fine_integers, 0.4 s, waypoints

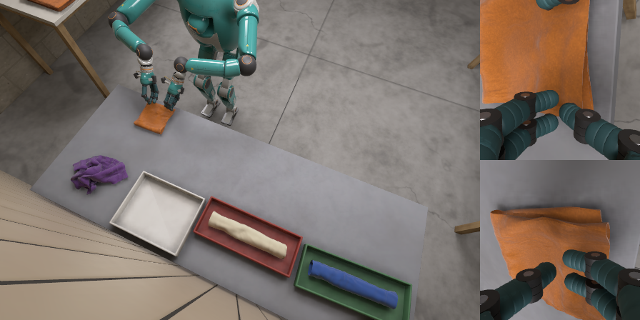R 625 -44 58, 51 19 -84, -86 0 -52, 6, tips 0 -12 145, 12 11 146, -12 11 147. L 604 60 43, 50 -17 -85, -86 1 -51, 0, tips 0 8 144, 12 -9 145, -12 -9 145. Base. Camera 1179 698 1116, -39 -16 -91, -42 91 2
62517,-4357,5766,-18875,17978,-3415,572,0,-1193,14535,1151,1053,14649,-1151,1123,14665,60426,6049,4259,-19238,20329,-7014,0,0,806,14374,1152,-927,14547,-1152,-865,14531,0,0,0

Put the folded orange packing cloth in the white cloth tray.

62766,-4268,5755,-19000,18107,-3249,536,0,-1199,14518,1151,1073,14646,-1151,1071,14618,60522,6065,4060,-19306,20416,-6852,569,0,1222,14527,1152,-1056,14637,-1151,-1067,14629,17,-10,1
